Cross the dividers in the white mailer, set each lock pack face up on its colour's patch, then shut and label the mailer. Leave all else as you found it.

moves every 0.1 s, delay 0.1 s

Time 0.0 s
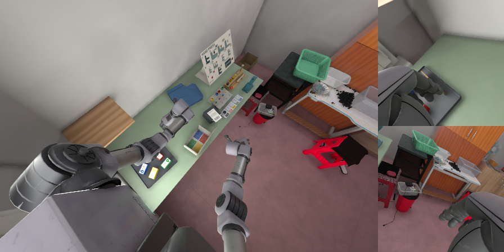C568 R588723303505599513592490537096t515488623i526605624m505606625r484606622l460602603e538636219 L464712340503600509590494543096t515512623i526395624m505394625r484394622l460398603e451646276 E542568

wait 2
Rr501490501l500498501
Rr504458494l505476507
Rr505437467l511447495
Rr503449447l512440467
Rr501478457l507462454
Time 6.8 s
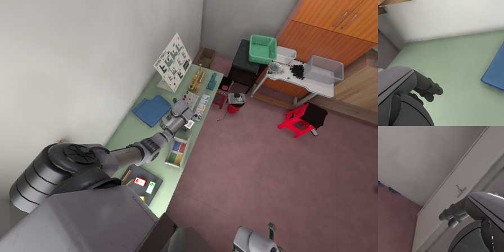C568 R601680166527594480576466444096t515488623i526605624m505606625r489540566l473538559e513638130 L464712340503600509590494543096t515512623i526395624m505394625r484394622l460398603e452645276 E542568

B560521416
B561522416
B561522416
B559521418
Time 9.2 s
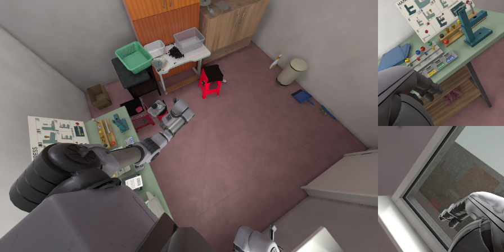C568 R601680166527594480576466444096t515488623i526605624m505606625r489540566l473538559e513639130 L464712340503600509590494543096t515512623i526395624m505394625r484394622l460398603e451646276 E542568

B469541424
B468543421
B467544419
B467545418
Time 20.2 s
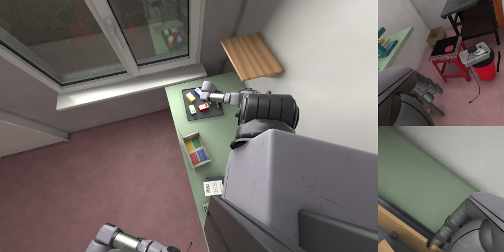C569 R556720392500600500598500518002t515537625i521554626m505555626r489540566l473538560e572628330 L419712155491600499422494562096t515512623i526395624m505394625r484394622l460398603e482645172 E426569

Rt502515494i499493496m500494496r500500497l500500497
Rt502519492i499490495m500492495
R500496500r500500497
R500488500t502517494m500492496r500500497l500500498
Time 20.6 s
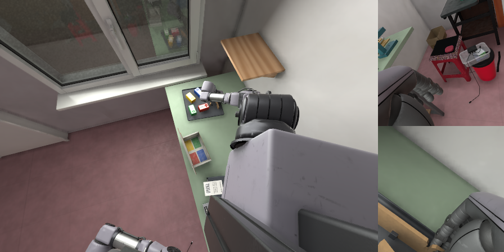C569 R556720392500600500598500518000t515539624i521554625m505554625r489540564l473538557e571628330 L419712155491600499422494562096t515512623i526395624m505394625r484394622l460398603e482645172 E426569

R500478501r500500497l500500498
R500469502r500500497l500500498
R498465498500497500500r500500497l500500498
R496466491500491500500
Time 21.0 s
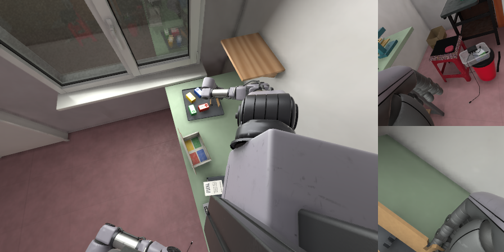C569 R556710392500600501598500518000t515539624i521554625m505554625r489540560l473538555e578621335 L419712155491600499422494562096t515512623i526395624m505394625r484394622l460398603e482645172 E426569

R492474480499482500500i499489496r500501498l500501498
R488488471499474500500
R485497466499469500500
R484500464499467500500r500501499l500501498
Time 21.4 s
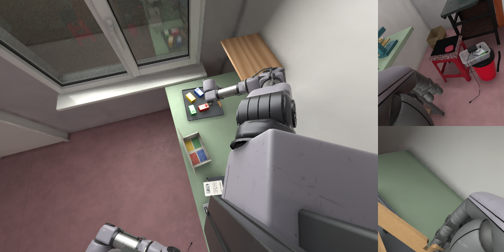C569 R552701383500600501589499546000t515539624i521554626m505554625r488541558l473539553e588606340 L419712155491600499422494562096t515512623i526395624m505394625r484394622l460398603e482645172 E426569

R484499467500468500500
R484499467500468500500
R484500466500468501500r500501499l500501499
R485500466500468501500
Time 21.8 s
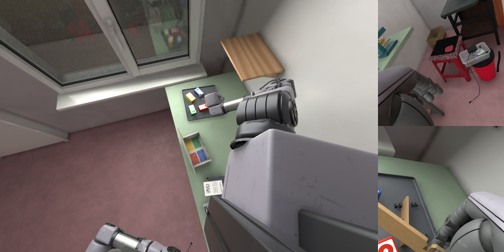C569 R544701367501600500553500585000t515539624i521554626m505554625r488542557l472540551e599611326 L419712155491600499422494562096t515512623i526395624m505394625r484394622l460398603e482645172 E426569

R485499466500467500500
R484499467500468500500
R484500466499467501500
R484500466499468501500
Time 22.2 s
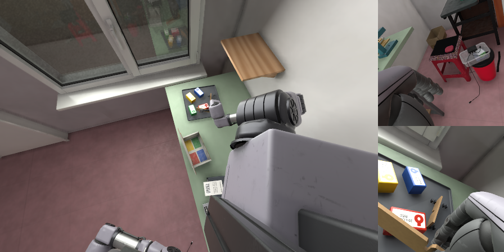C569 R538700355501600500514499599000t515539624i521554626m505554625r488543556l472540550e605614314 L419712155491600499422494562096t515512623i526395624m505394625r484394622l460398603e482645172 E426569

R485499466500468501500
R484500466500468501500
R485500466499468500500
R485500467499468500500
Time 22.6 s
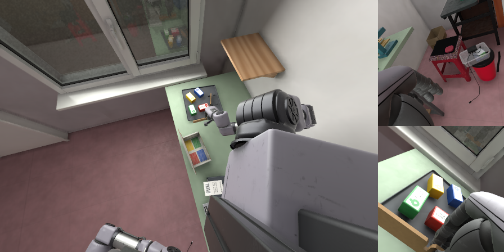C569 R532700340501600501467499594000t515539624i521554626m505554625r488543556l472540550e610614301 L419712155491600499422494562096t515512623i526395624m505394625r484394622l460398603e482645172 E426569

R484500466499467501500
R484500466499467501500
R484499466499468501500
R485499467499468500500
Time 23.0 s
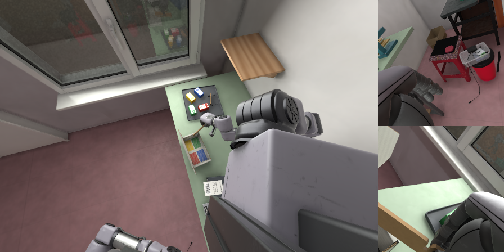C569 R524699324501600501423500564000t515539624i521554626m505554625r488543556l472540550e613614290 L419712155491600499422494562096t515512623i526395624m505394625r484394622l460398603e482645172 E426569

R484500466499467500500
R484500466499468501500
R484500466498468501500
R484499466498468500500
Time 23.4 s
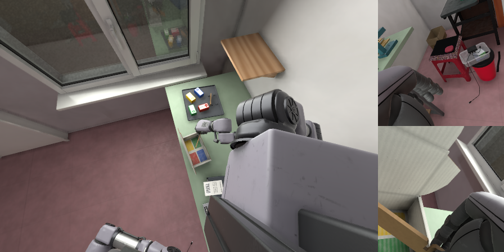C569 R518699312500600502404499528000t515539624i521554626m505554625r488543556l472540550e612617284 L419712155491600499422494562096t515512623i526395624m505394625r484394622l460398603e482645172 E426569

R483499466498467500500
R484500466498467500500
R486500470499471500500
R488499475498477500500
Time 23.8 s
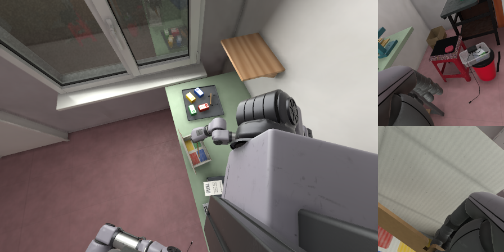C569 R512699298499600502402500481000t515539624i521554626m505554625r488543556l472540550e608622280 L419712155491600499422494562096t515512623i526395624m505394625r484394622l460398603e482645172 E426569

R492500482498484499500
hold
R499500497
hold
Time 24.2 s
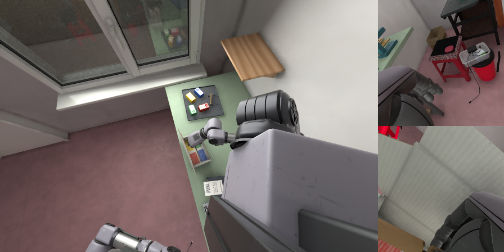C569 R509698292500600501407500463000t515542623i521552625m505552624r488543556l472540550e604627278 L419712155491600499422494562096t515512623i526395624m505394625r484394622l460398603e482645172 E426569

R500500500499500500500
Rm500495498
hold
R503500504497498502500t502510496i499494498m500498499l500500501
